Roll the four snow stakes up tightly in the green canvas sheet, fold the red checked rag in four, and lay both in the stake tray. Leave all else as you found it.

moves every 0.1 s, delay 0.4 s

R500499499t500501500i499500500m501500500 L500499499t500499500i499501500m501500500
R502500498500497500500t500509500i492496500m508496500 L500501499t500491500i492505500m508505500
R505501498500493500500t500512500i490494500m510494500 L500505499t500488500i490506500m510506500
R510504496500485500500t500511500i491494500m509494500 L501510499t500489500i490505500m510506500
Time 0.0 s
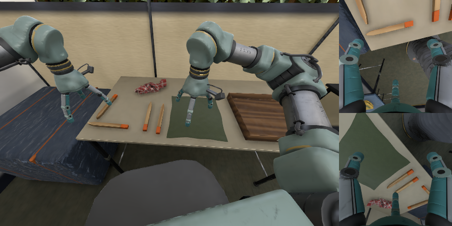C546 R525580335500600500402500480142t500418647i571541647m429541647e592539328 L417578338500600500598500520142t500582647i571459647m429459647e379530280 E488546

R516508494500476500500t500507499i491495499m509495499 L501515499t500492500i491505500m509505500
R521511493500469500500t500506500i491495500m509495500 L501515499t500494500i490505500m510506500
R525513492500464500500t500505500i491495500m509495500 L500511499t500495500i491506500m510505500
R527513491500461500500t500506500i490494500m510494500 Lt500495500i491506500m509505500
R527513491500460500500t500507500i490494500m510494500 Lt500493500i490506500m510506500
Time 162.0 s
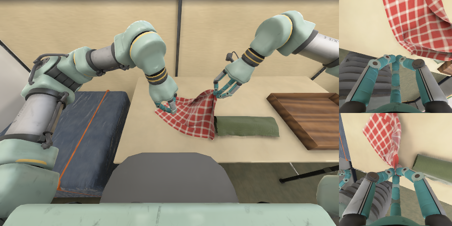C550 R553575341465594503585533459002t500491647i508505647m492506647e625533293 L501577325529596505555479581000t500509647i506497647m493497647e417543322 E500550

R469430465 L464428484502511497500
R466426468 L464425477
R466425471 L465425474i495503497
R467428473 L467428473
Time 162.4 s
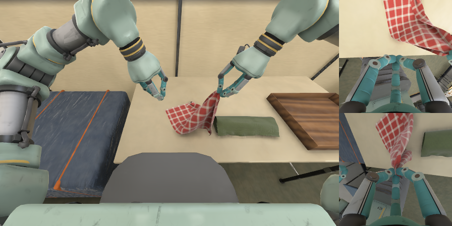C550 R549563330463593500575530441002t500491647i509505647m492506647e626529291 L492563327536593502572471563000t500509646i506498647m494497647e409537317 E500550

R472440477 L472440477
R479454482 L479454482
R487471489 L487471489
hold
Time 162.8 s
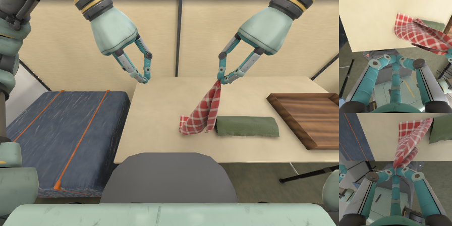C550 R540542321463593500571528436002t500491647i509505647m492506647e620517292 L482542321538593500576469558000t500509646i506498647m494497647e402525311 E500550

hold
hold
Li496503497
hold
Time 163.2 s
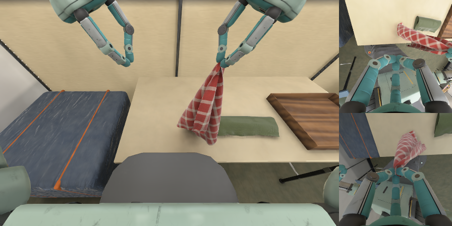C550 R534528316463593499571528436002t500491647i509505647m492506647e613507293 L476528317538593500576469558000t500509646i506498647m494497647e399515304 E500550

Lm504503497
hold
Lm504503498
R501500499 L501500498
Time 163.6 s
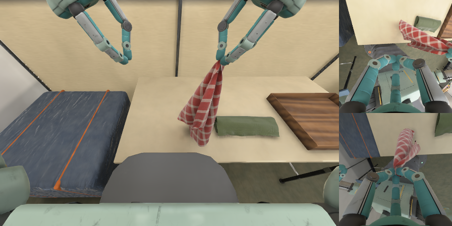C550 R533527316463593499571528436002t500491647i509505647m492506647e612506293 L475527316538593500576469558000t500509646i507498647m494497647e398514304 E500550

hold
hold
hold
hold
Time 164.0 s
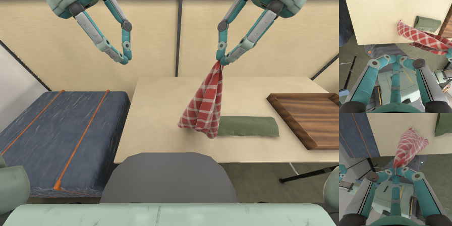C550 R533527316463593499571528436002t500491647i509505647m492506647e612506293 L475527316538593500576469558000t500509646i506498646m493497647e398514304 E500550

hold
hold
hold
hold
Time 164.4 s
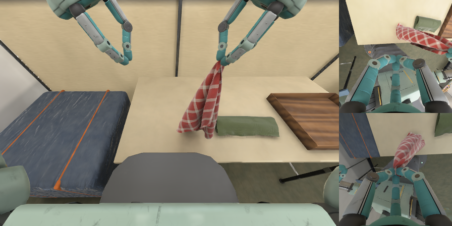C550 R534527316463593499571528436002t500491647i509505647m492506647e612506293 L476527316538593500576469558000t500509646i507498646m493497647e398514304 E500550

hold
hold
hold
hold
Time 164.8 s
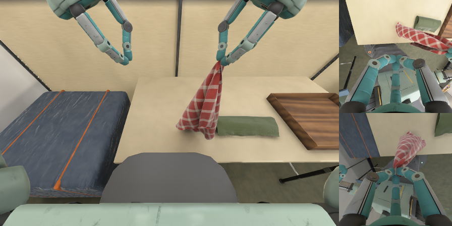C550 R534527316463593499571528436002t500491647i509505647m492506647e612506293 L476527316538593500576469558000t500509646i507498646m493497647e398514304 E500550

hold
Lm505503497
hold
hold
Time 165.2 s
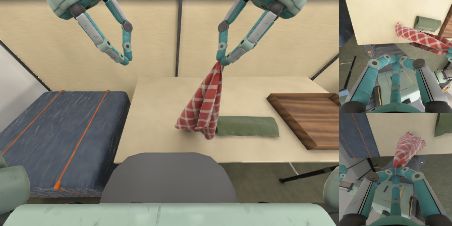C550 R534527316463593499571528436002t500491647i509505647m492506647e612506293 L476527316538593500576469558000t500509646i507498646m493497647e398514304 E500550

hold
hold
hold
hold
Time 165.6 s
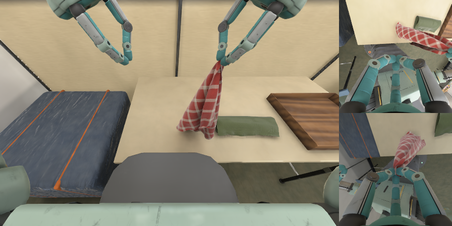C550 R534527316463593499571528436002t500491647i509505647m492506647e612506293 L476527316538593500576469558000t500509646i507498646m494497647e398514304 E500550

hold
hold
hold
hold
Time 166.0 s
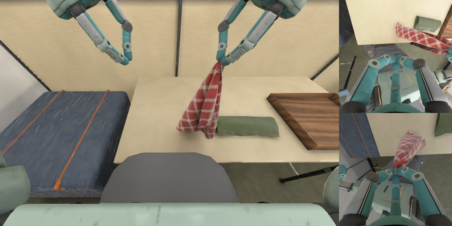C550 R534527316463593499571528436002t500491647i509505647m492506647e612506293 L476527316538593500576469558000t500509646i507498646m494497647e398514304 E500550

hold
hold
hold
hold
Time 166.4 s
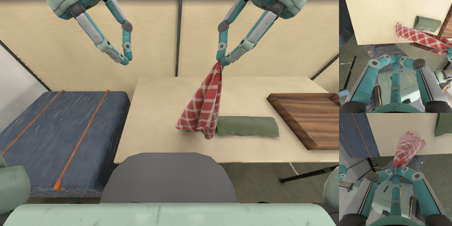C550 R534527316463593499571528436002t500491647i509505647m492506647e612506293 L476527316538593500576469558000t500509646i507498646m494497647e398514304 E500550

hold
hold
hold
hold
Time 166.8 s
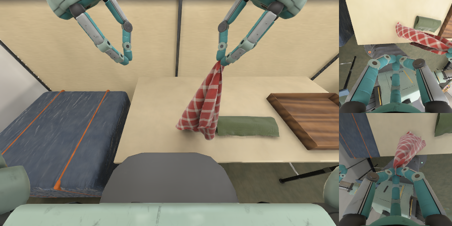C550 R534527316463593499571528436002t500491647i509505647m492506647e612506293 L476527316538593500576469558000t500509646i507498646m494497647e398514304 E500550

hold
hold
hold
R492496501501499501500 L492504500500498501500t500498499i497502498m503502498
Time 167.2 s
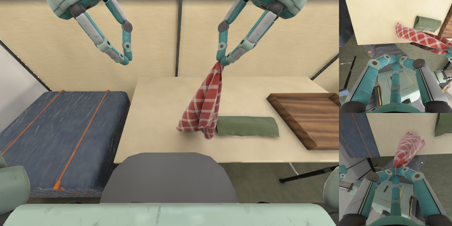C550 R534527316463593499571528436002t500491647i509505647m492506647e612506293 L476527316538593500576469558000t500509646i507498646m494497647e398514304 E500550

R484492505501498502500 L481510501499495502500t500507500i507497500m493496500e487511496
R470487512502497504500 L465520502498491504500t500518500i518490500m482490500
R457482518502496506500 L449528504496488506500t500521500i521488500m479488500
R446477523503495508500 L436536505495485508500
R438474526504494509500 L427542506495482509500m492495500
R435473527504493510500 L423545505495481510500i502497500
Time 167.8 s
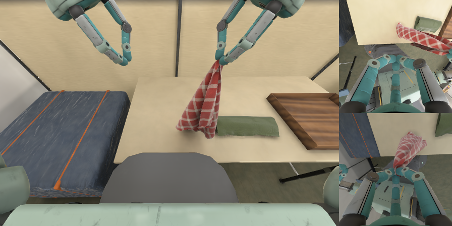C550 R531526317462592499572529437002t500491647i509505647m492506647e609505295 L473529316536593501575470560006t500513646i510496646m491496646e395516303 E500550

R433475528504492510500 L423546505495480510500m500499500
R431479527504492509500 L427547505494480510500
R430484526505492507500 L435547506495479510500
R430490524506492506500 L450548506495479509500
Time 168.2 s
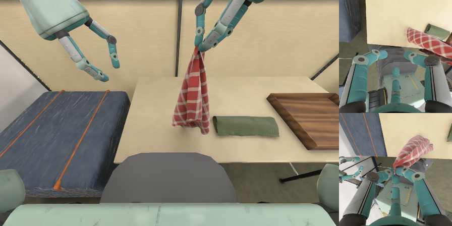C550 R516520324455589500572536441002t500491647i509505647m492506647e597502302 L455540318529596501566479572046t500531646i528486646m472485646e382523293 E500550

R431494522506492505500 L466548506496478509500
R431496521506492504500 L481549506497477509500
R435497520506492504500 L491550506498476509500
R448500517507491503500 L496551506498476509500
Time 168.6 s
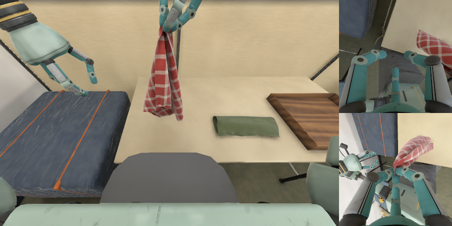C550 R498515332448586499573544448002t500492647i508505647m492506647e584500307 L435552320521598501554488583047t500531646i527484646m472484646e373528284 E500550

R468504513508489502500 L498552507498476508500
R496512507510485501500 L498550506498476508500
R521519503513481501500 L499546506499478507500
R539525501515478500500 L500535504499483506500
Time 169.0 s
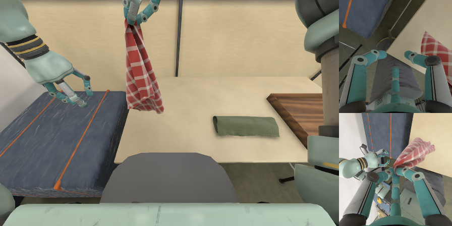C550 R477513339445583499576549457002t500492647i508505647m492506647e564499311 L426567323512599501534495594047t500531646i527484646m472484646e370535280 E500550

R548527499517477500500 L501523503499488504500
R552529499517475499500 L501512501
R553530498518474499500 L500505500500497501500
R554532498518473499500
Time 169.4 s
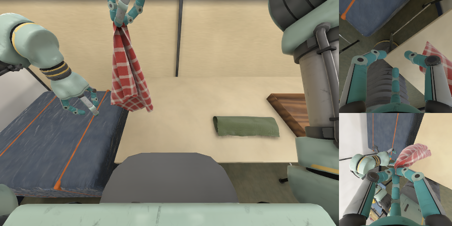C550 R471516342444583499580554472002t500492647i508505647m492506647e559501313 L425583325504600501510499599047t500531646i527484646m472484646e370541283 E500550

R554532498518473499500
R553532499518473498500
R551531499518473498500
R549532498518473498500
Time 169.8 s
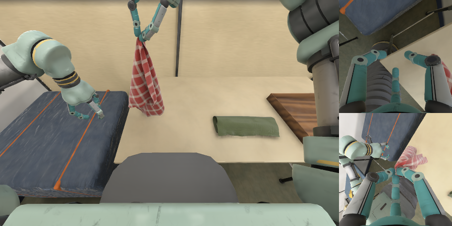C550 R485524342444583500583556502002t500492647i508505647m492505647e574507314 L425589326500600500500500600047t500531646i527484646m472484646e370544284 E500550

R548534498517472498500
R548536498518471498500
R548537499518471497500
R547537499518470497500
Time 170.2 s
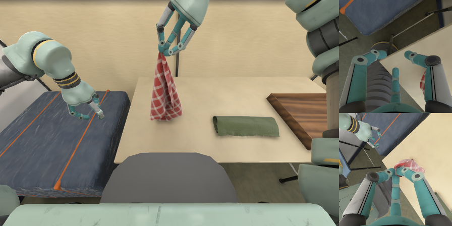C550 R500534342445584500579551535002t500492647i508505647m492505647e589515313 L424589326500600500500500600047t500531646i527484646m472484646e370544284 E500550

R546537499518470497500
R544535498517471498500
R541533498516474498500
R534527498513478498500
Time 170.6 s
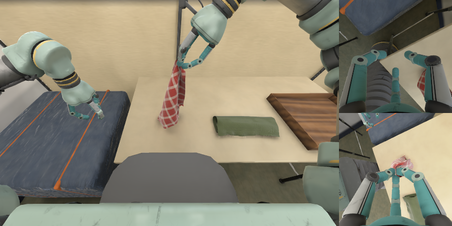C550 R514545342447585500565540564002t500492647i508505647m492505647e602522310 L424589326500600500500500600047t500531646i527484646m472484646e370544284 E500550

R526520499510483498500
R516512499507489499500
hold
hold
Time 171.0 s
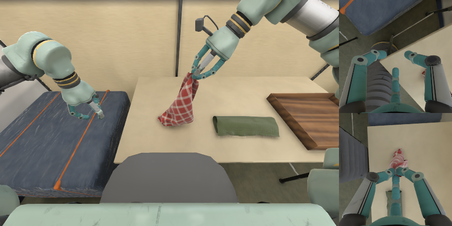C550 R527556342449586500543526586002t500492647i508505647m492505647e612529305 L424589326500600500500500600047t500531646i527484646m472484646e370544284 E500550

hold
hold
hold
hold
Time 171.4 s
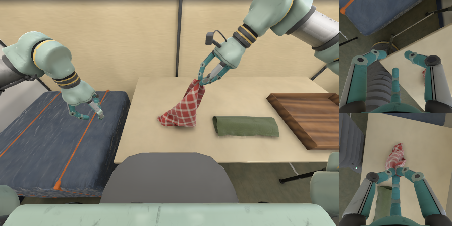C550 R534561342450587500530517594002t500492647i508505647m492505647e616532302 L424589326500600500500500600047t500531646i527484646m472484646e370544284 E500550

hold
hold
hold
hold
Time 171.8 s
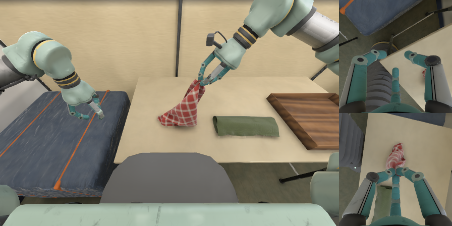C550 R534561342450587501530516594002t500492647i508505647m492505647e617532302 L424589326500600500500500600047t500531646i527484646m472484646e370544284 E500550

hold
hold
hold
hold
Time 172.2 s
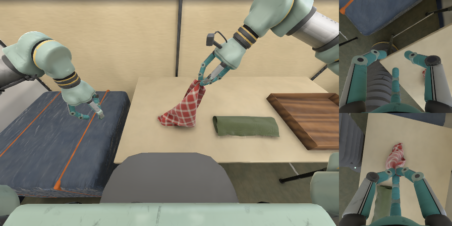C550 R534561342450587501530516594002t500492647i508505647m492505647e617532302 L424589326500600500500500600047t500531646i527484646m472484646e370544284 E500550

hold
hold
hold
hold
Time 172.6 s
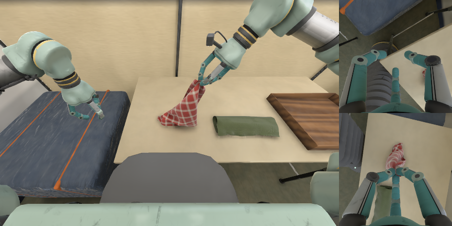C550 R534561342450587501530516594002t500492647i508505647m492505647e617532302 L424589326500600500500500600047t500531646i527484646m472484646e370544284 E500550

hold
hold
hold
hold
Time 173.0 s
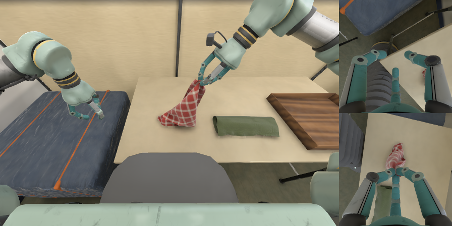C550 R534561342450587501530516594002t500492647i508505647m492505647e617532302 L424589326500600500500500600047t500531646i527484646m472484646e370544284 E500550

hold
hold
hold
hold
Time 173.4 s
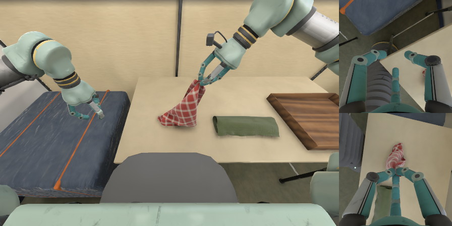C550 R534561342450587501530516594002t500492647i508505647m492505647e617532302 L424589326500600500500500600047t500531646i527484646m472484646e370544284 E500550

R495497498499502500500
R487496496498504500500
R474493493495507500500
R462490491494511500500
R452489489492513500500
R449489488491515500500 L501499499
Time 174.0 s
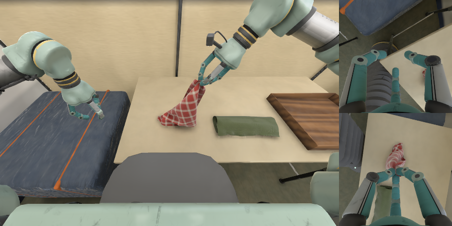C550 R534561342450587501530517594002t500492647i508505647m492505647e617532302 L424589326500600500500500600047t500531646i527484646m472484646e370544284 E500550

R453498488491515500500 L505500498500498500500
R461508488492515500500 L511500498500495500500
R474521489492514500500 L520502497500489500500
R487529490493513501500 L530503496500484500500
